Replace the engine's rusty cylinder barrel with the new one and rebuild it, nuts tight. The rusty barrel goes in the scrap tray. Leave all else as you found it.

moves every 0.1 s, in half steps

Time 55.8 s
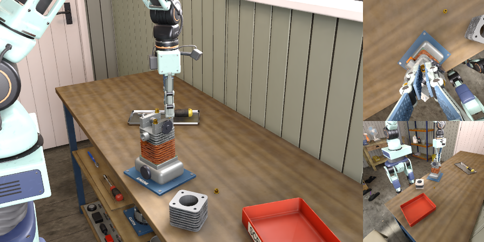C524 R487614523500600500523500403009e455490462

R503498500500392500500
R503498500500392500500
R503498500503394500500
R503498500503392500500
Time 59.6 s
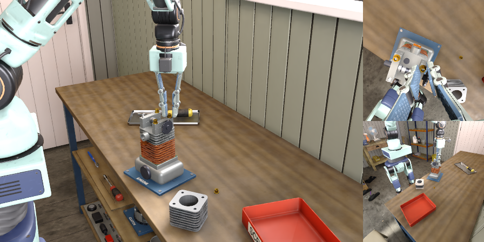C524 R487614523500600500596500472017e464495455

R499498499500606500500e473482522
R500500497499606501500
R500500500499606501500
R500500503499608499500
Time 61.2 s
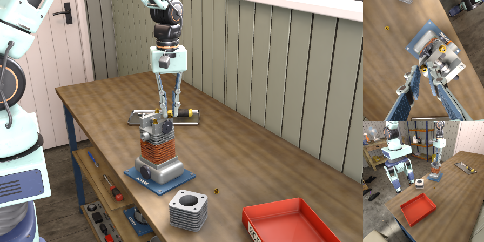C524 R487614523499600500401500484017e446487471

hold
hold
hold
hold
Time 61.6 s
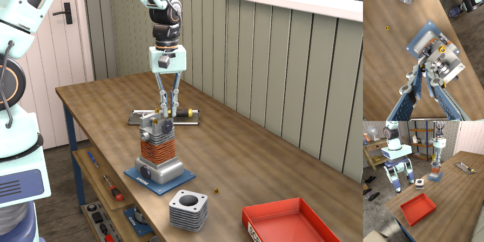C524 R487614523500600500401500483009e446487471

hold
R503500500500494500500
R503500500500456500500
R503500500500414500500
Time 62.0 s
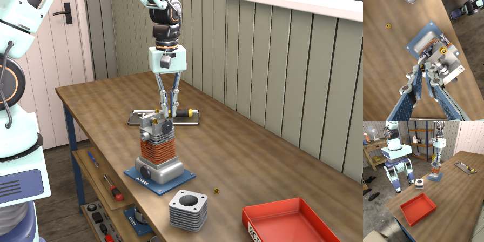C524 R487614523500600500404500471009e447487470

R503500500501396501500
R503500500503392500500e528506471
R503500500503392500500
R503500500500392500500
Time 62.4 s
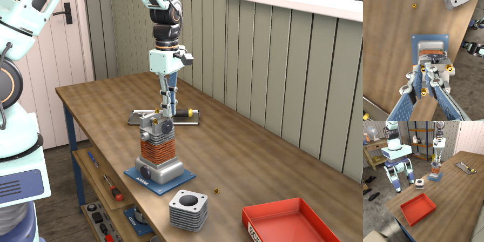C524 R487614523500600500453500412009e452488465

R501498501500390500500
R501498499501390499500
R501498499501390499500e529512473
R503498500500392500500
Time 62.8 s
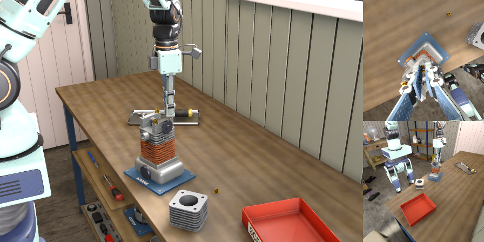C524 R487614523500600500532500405009e457490461

R503498500501392501500
R503498500501394501500
R501498499500394500500
R500498500501394499500e529520473
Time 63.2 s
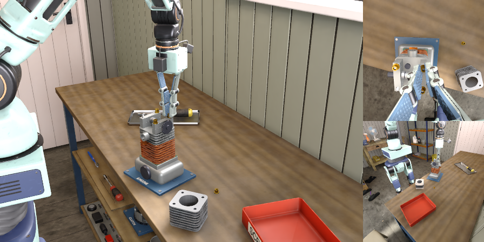C524 R487614523500600499591500458009e463494456

R501498499501392499500
R501498499503394500500
R503498500500394500500
R503498500500392500500
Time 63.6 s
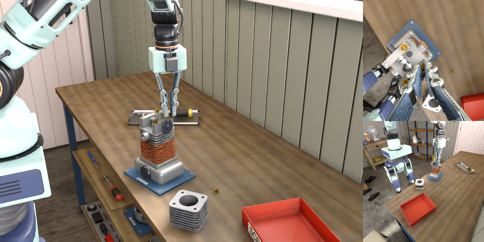C524 R487614523500600500593500536009e469498450

R503498500501392499500e531528474
R503498500501394499500
R503498500500394500500
R503498500500394500500
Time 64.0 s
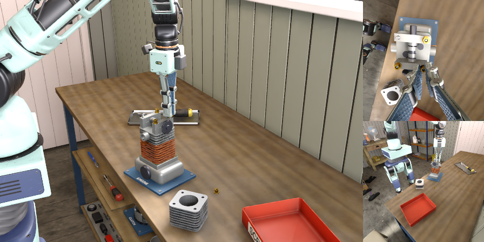C524 R487614523500600499538500592009e475505446

R503498500503394500500e525534477
R503498500503392500500
R503498500503394500500
R503498500501402499510e521532484
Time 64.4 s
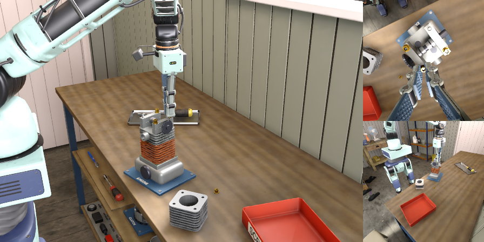C524 R487614523500600500460500592009e481512442

R503498500501438499508
hold
hold
hold
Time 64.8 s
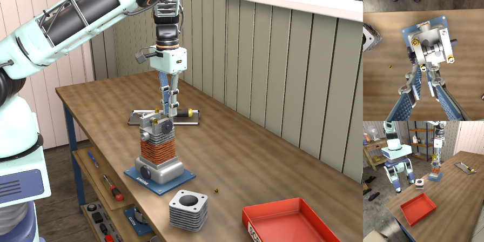C524 R488614523500600500436500577017e482514440

R497500500
hold
hold
hold
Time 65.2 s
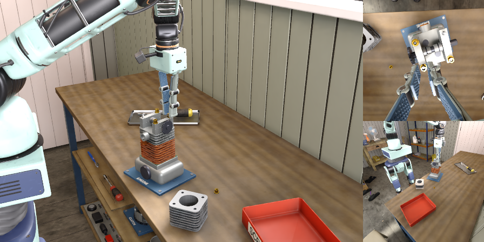C524 R487614523500600500437500577017e482514440

R500500500499544501500
R500500500499590501500
R499500501500606500500e479468516
R499500501500606500500
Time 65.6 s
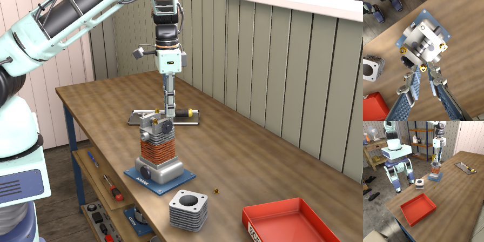C524 R487614523500600500494500600017e479509443

R500500500500608500500
R500500500499608501500e476470519
R499500499499608501500
R500500500500608500500
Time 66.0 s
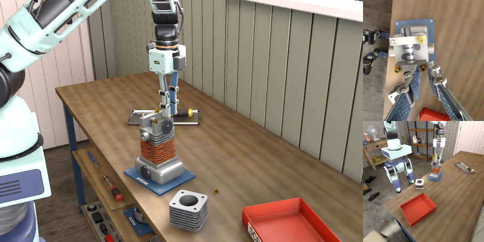C524 R487614523500600500568500573017e474503447

R500500500500606500500e473474522
R500500500499606501500
R500500500499606501500
R500498500500606500500
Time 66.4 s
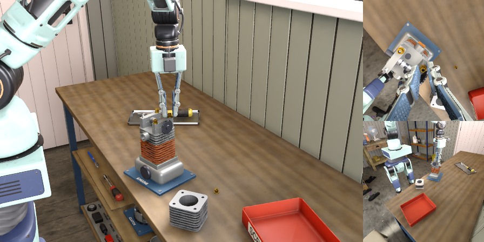C524 R487614523500600500600500502017e467497452

R500498500500606500500e475480520
R500500500499606501500
R500502500499608501500
R500500500500608500500
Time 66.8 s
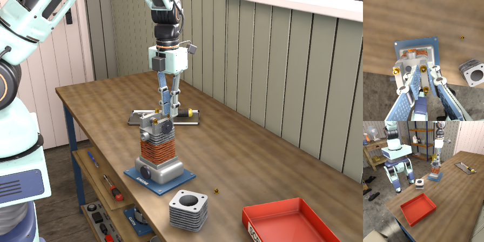C524 R487614523500600500570500429017e462493457

R500498500499606499500e473486522
R500500500499606501500
R500502500499606501500
R500500500500606500500
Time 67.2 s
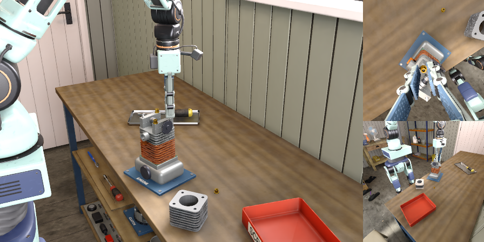C524 R487614523500600500498500400017e456490462

R500498500500606500500
R499500499500606500500
R500500500499606499500e479494519
R500500500497608500500
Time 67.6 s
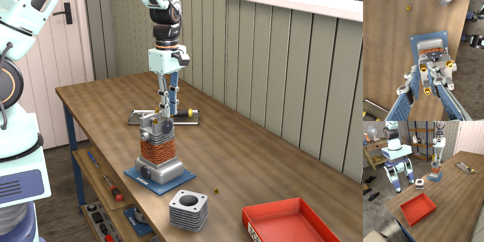C524 R487614523500600500426500432017e450488467

R501500499500608500500
R500500500500600500500
R500500500500562500500
hold
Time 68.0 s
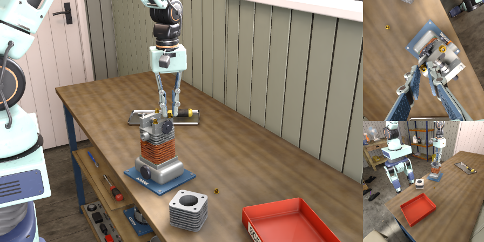C524 R487614523500600500401500484017e446487470

R501500499500502500500
R499500499500500500483
hold
hold
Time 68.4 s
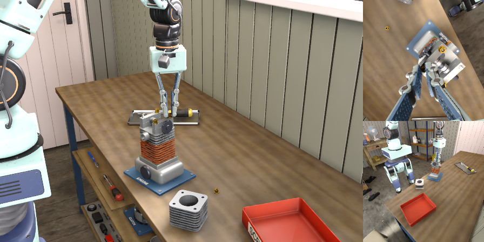C524 R487614523500600500401500484010e446487470

R501500501
hold
hold
R501500501500492500500
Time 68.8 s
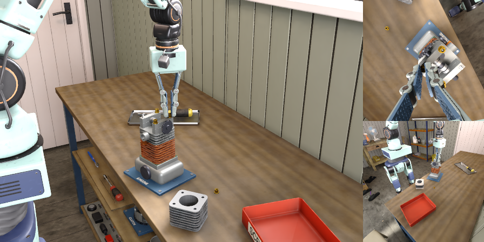C524 R487614523500600500401500484009e446487470

R501500501500456500500
R501500501500416500500
R501500501501400499500
R501500501501396499500e526506476
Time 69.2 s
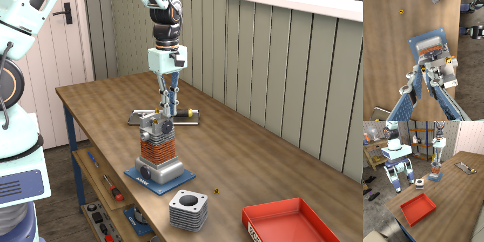C524 R487614523500600500428500430009e449488468

R501500501500396500500
R501500501501396501500
R500500500501396501500
R500500500500396500500
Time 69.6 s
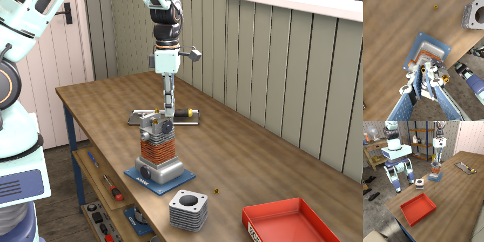C524 R487614523500600499499499400009e454489463

R500498500500396500500
R500498500501396501500e529512473
R500498500501396501500
R500498500503396500500
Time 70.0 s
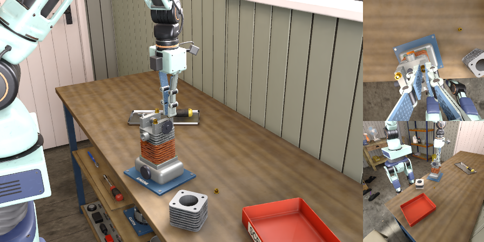C524 R487614523500600499570500429009e460492459

R500498500501396499500
R501498499500396500500e529520473
R501498499500396500500
R501498499500398500500
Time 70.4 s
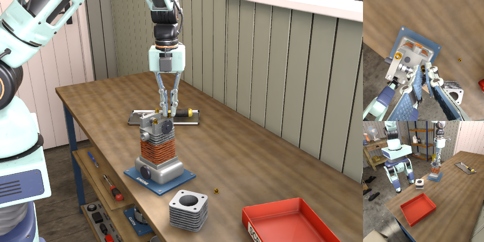C524 R487614523500600500600500499009e466496453

R501498499500396500500
R501498499501396501500e531526471
R501498499500396500500
R501498499501396499500
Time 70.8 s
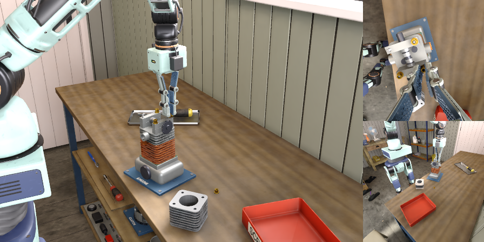C524 R487614523500600500571500570009e472501449

R503498500501398499500e526528476
R503498500500396500500
R503498500500396500500
R503498500501404499510
